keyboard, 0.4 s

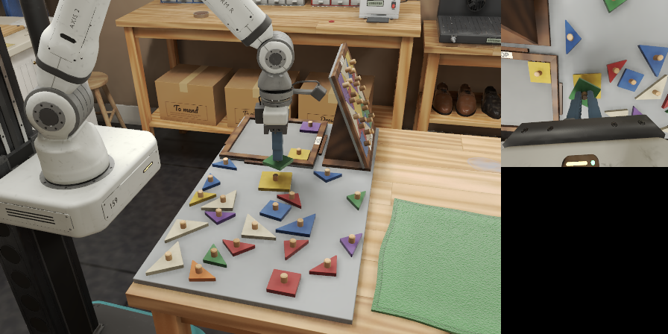R 36 519 908, 0 100 -1, -11 -1 -99, 11. Base. Camera 1504, -2 52 85, 100 5 0

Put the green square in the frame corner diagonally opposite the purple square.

> a60 f3 w79 q14 x11
